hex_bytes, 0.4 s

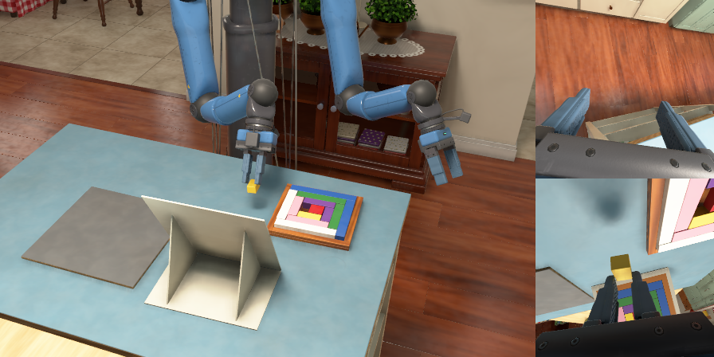R -23 926 1349, -11 79 -61, 95 -9 -29, 22. L 487 926 1377, 33 77 -55, -61 -27 -75, 94. Base. Camera 1031, 1 56 83, 100 -2 0

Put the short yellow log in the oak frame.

928C8B8157BC7F9814D0D800800800800800800000800800800
